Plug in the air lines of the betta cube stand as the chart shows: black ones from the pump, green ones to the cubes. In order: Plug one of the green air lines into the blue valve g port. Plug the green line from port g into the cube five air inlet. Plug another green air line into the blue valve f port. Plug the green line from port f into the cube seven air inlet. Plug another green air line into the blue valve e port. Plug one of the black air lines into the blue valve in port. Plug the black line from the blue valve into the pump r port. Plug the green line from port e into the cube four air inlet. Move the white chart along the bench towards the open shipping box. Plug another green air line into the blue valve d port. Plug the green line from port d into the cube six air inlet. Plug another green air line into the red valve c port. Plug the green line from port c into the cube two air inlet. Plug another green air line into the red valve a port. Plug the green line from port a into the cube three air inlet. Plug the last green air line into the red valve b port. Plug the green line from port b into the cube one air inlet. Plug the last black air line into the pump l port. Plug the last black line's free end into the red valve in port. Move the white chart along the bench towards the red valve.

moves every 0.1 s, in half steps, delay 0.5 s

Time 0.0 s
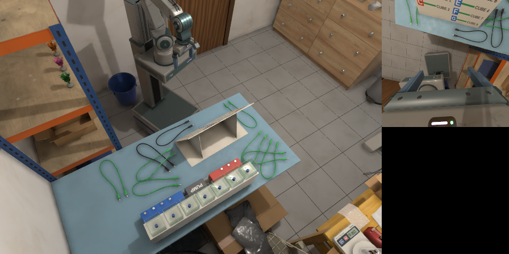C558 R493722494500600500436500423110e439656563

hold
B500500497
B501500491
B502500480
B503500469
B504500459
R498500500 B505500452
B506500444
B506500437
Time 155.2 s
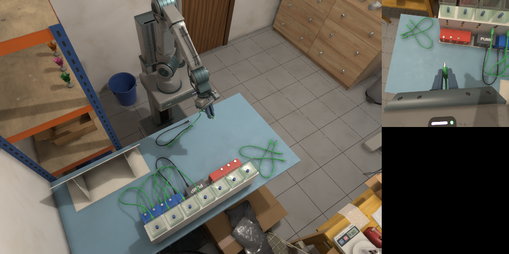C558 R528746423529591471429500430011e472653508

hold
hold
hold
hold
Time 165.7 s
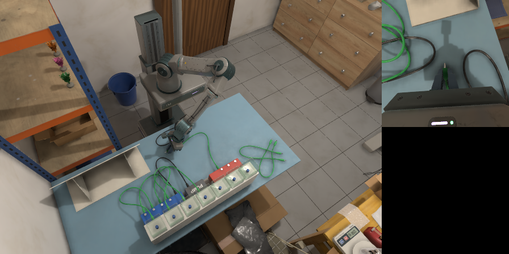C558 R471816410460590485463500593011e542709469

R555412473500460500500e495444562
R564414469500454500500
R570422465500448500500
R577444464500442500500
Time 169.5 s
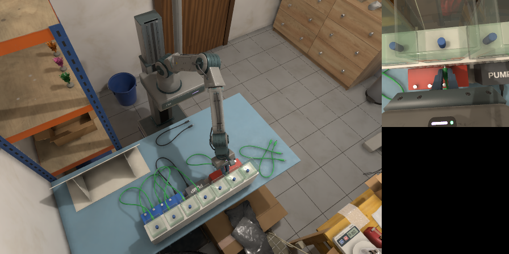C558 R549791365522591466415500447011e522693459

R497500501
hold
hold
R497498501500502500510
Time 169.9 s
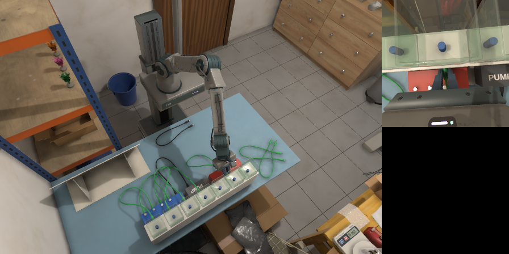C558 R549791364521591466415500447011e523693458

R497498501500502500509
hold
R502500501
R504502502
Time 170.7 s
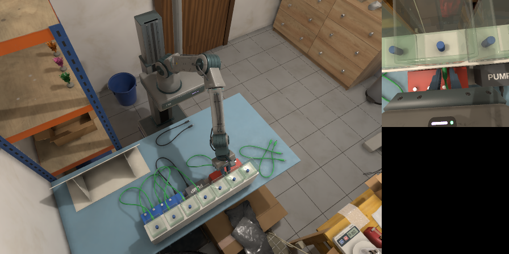C558 R549791364522591464414500448020e522692459

R497484507500498500500
R502474523500494500500
R513468542500488500500
R531468568500478500500
R551476587499470502500e494458548
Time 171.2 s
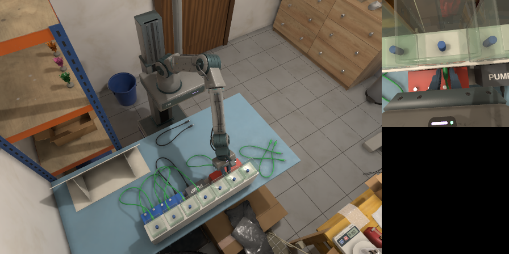C558 R549791364522591464414500448020e522692459

R574490587499468502500e508474544
R595504579500466500500e518494531
R606516560500468500500
R614524549502472501500
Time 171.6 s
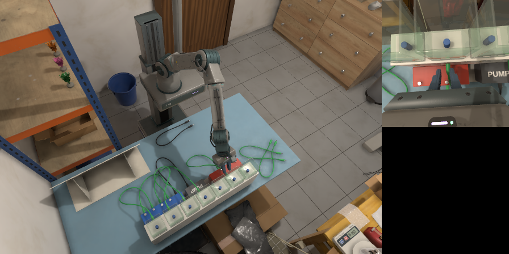C558 R551786371524591466418500443020e520685465

R618528541502472501500
R617528539500472500500
R616526536501472498500
R617526534501472498497e550558498
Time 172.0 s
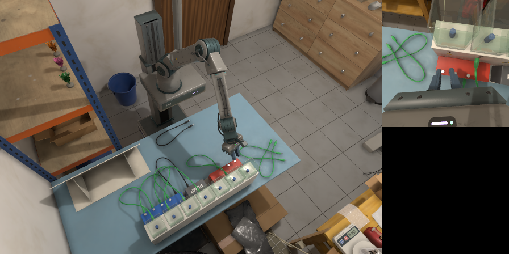C558 R568784388531591472434499425020e523683472

R615528533500472500500
R615528533500472500500
R612528534500472500500
R605530531500474500500
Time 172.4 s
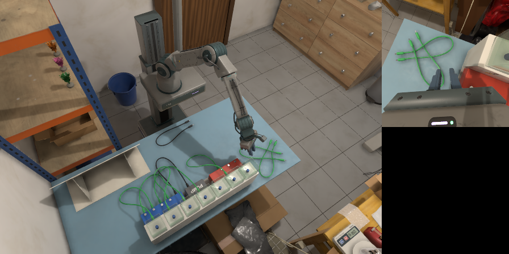C558 R592790397535591479451499413020e533692472

R584538525501480498500
R558544517499486497500
R531538508499492497500
R513530502
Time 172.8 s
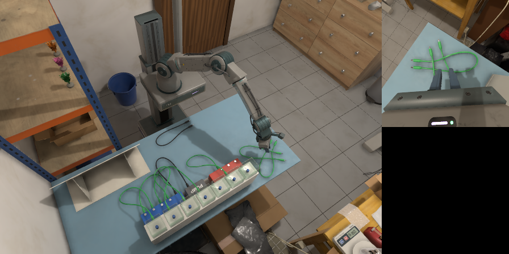C558 R617796403538591488469500405017e543708471

R502516496
hold
hold
R499500502
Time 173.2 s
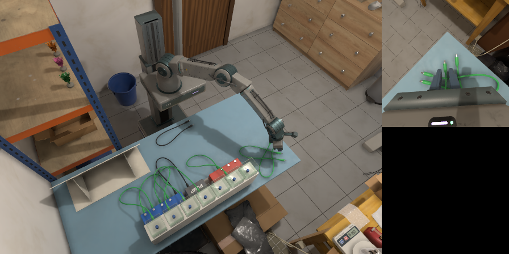C558 R633804408540591493483500402017e548723468

hold
hold
R501514498501500503500
R502530496500502504500
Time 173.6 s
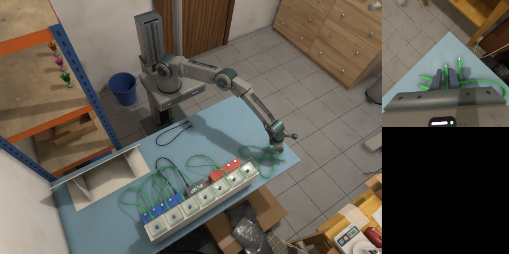C558 R634807408540591493483500401017e548725468

R500540496500504504500
R501538498501504503500
R497530496
R499520497
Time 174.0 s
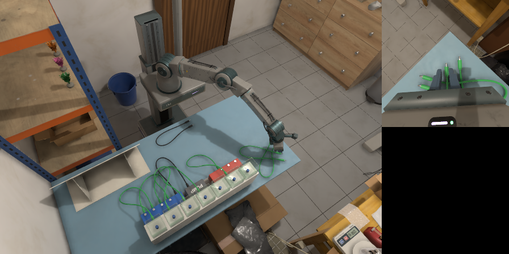C558 R634807408540591493483500401017e548724468

R498508499
R500502500
R501502503
hold
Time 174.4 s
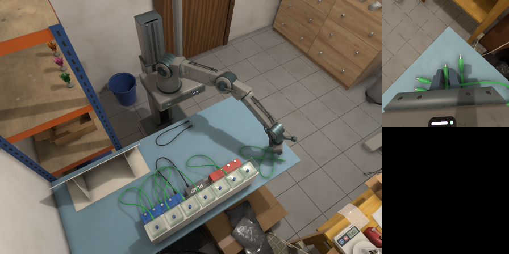C558 R634815408537592493481500402017e550733467

hold
hold
hold
R500502500500500500483
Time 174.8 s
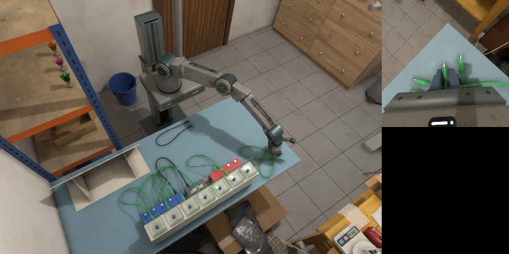C558 R634817407538592493481500402017e550733466

hold
R500502500
hold
hold
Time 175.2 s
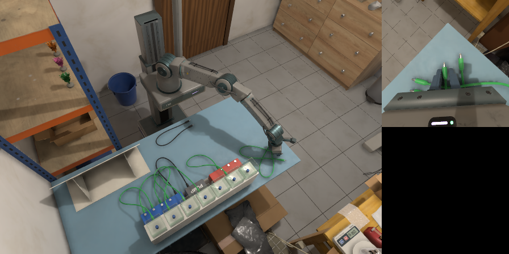C558 R634817407538592492481500402018e550733467

hold
hold
hold
hold
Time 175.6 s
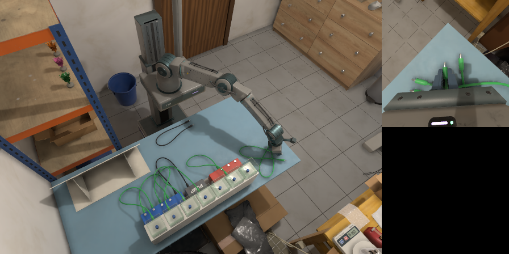C558 R634817407538592492481500402011e550733467

hold
R500502500
hold
R500494500
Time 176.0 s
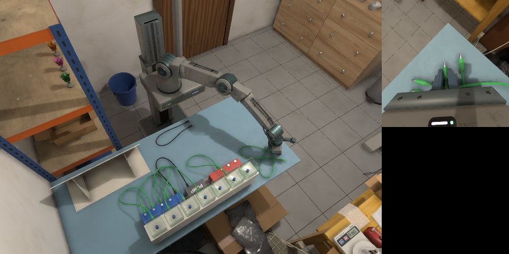C558 R634817407538592492481500402011e550733467

R498482499
R490458502500506500500
R479438507500514500500
R462422515500526500500e498400550
R445414522501538503500e491386569
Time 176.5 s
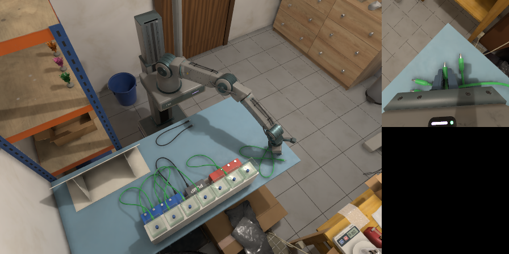C558 R634817407538592492481500402011e550733467

R434408526501546503500e484384579
R426408529499550502500e478392583
R424410528499550502500e475406584
R423410525502548501500e473422583
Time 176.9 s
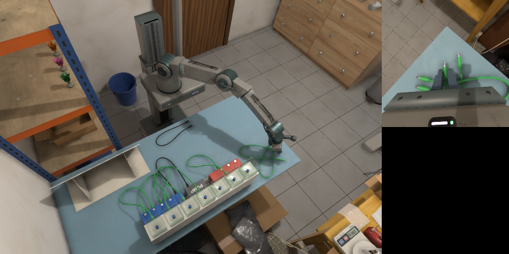C558 R631807408537592490474500403011e549719472

R423408516502542501500e470432572
R421410506499536502500e463438558
R420410495499528502500e457444539
R418410485499522502500
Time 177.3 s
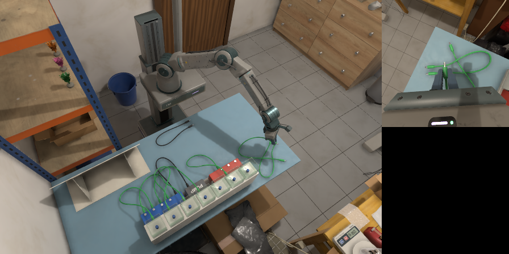C558 R617789414532592478444500417011e544695489

R418410481501518503500
R419410479502516501500
R419412479500516500500
R417412478499518502500
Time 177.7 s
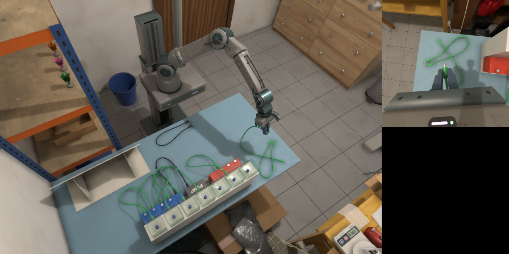C558 R601770417525592470423500436011e536682501

R420412481499516502500
R421410480502516501500e457470510
R419410479502516501500
R419412479499516502500
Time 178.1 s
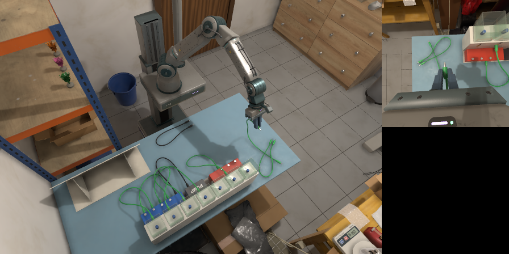C558 R586753414521592468416500446011e528674503

R418412481499516502500
R418412481500516500500
R421414480500516500500
R425420480500516500500
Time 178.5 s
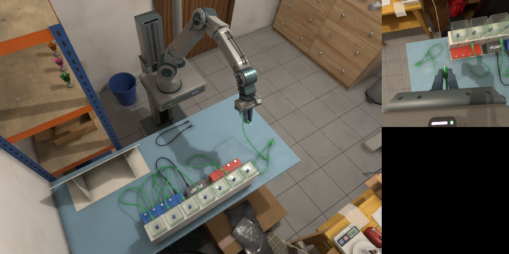C558 R566732409517593466409501458011e515664506

R443436486500512500500
R460456490499508502500
R478478494501506503500e503502499
R492492498e506504501
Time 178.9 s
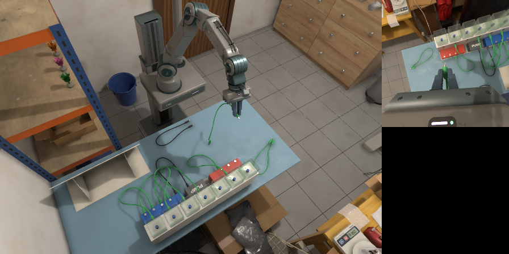C558 R549714405512592464405500468011e504660506

R500498500500500500500e504502502
R500500500
hold
hold
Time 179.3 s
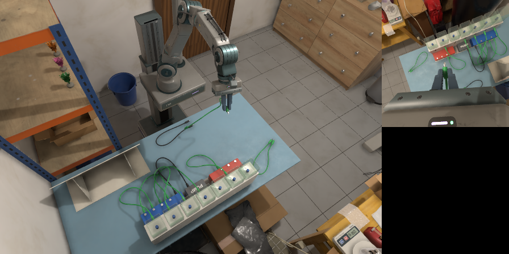C558 R538702403509592463403500476011e501658506

hold
hold
hold
hold
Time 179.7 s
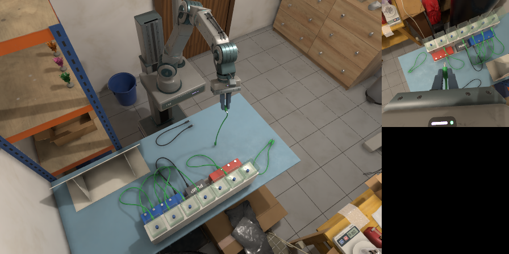C558 R538701402509592463403500476011e502659506

hold
hold
hold
hold
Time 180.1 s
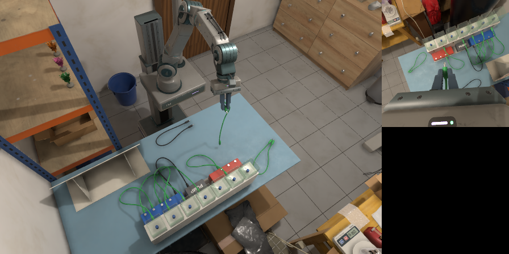C558 R538701402509592463403500476011e502659506

hold
hold
hold
hold
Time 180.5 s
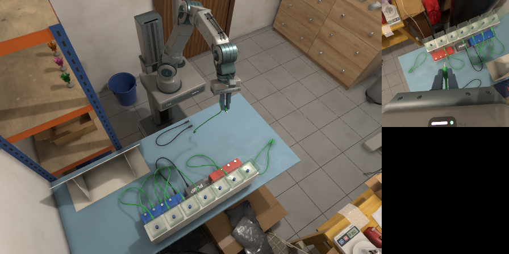C558 R538701402509592463403500476011e502659506

R502500501
hold
hold
hold
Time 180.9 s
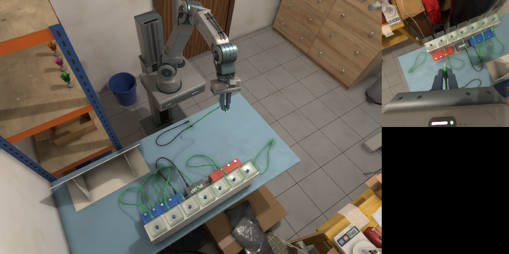C558 R538701402509592463403500476011e502659506

hold
hold
hold
hold
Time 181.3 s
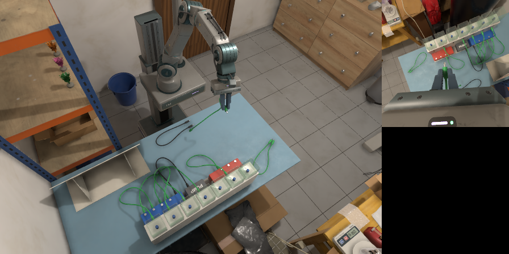C558 R538701402509592463403500476011e502659506

hold
R498500499
hold
hold
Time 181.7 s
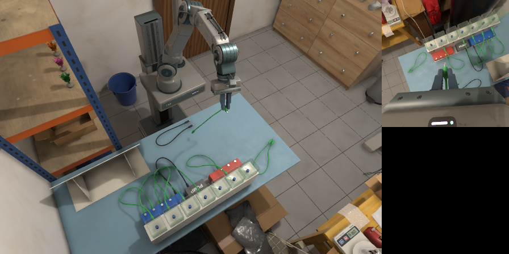C558 R538701402509592463403500476011e502659506

hold
hold
hold
hold
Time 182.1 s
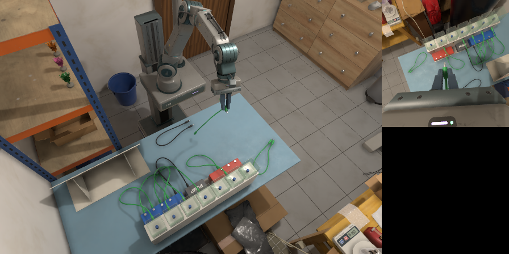C558 R538701402509592463403500476011e502659506

hold
hold
hold
hold
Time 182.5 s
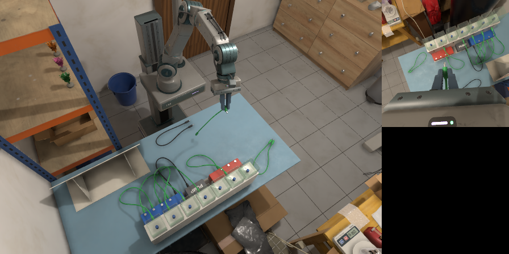C558 R538701402509592463403500476011e502659506

hold
hold
hold
hold
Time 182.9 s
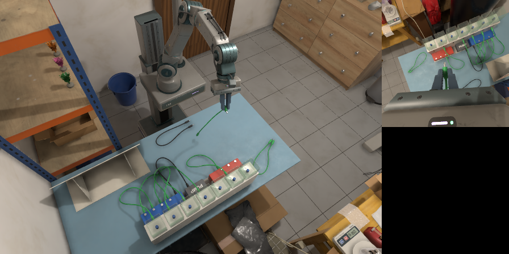C558 R538701402509592463403500476011e502659506

hold
hold
hold
hold
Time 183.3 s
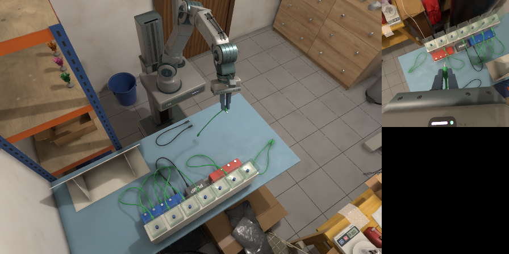C558 R538701402509592463403500476011e502659506

hold
hold
hold
hold
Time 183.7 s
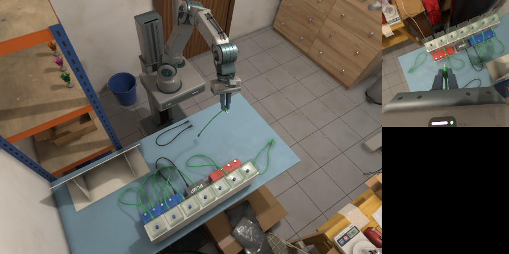C558 R538701402509592463403500476011e502659506

hold
hold
hold
hold
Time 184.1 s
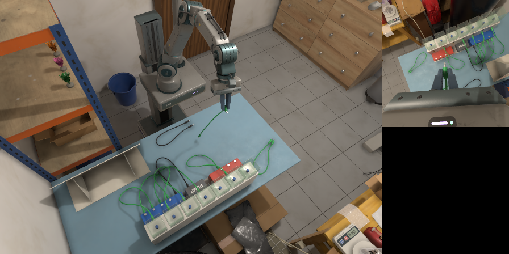C558 R538701402509592463403500476011e502659506

hold
hold
hold
hold
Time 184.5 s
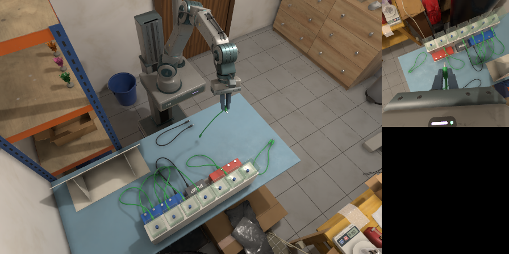C558 R538701402509592463403500476011e502659506

hold
hold
hold
hold
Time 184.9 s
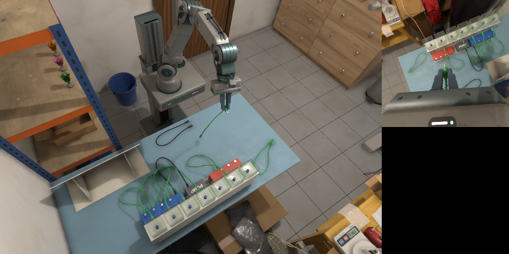C558 R538701402509592463403500476011e502659506

hold
hold
hold
hold
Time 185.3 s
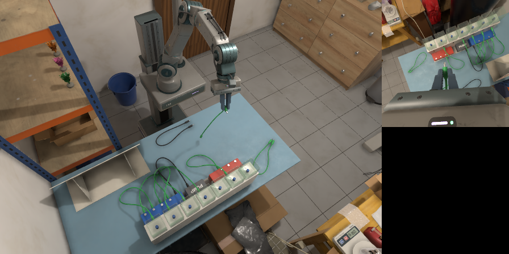C558 R538701402509592463403500476011e502659506

hold
hold
hold
hold
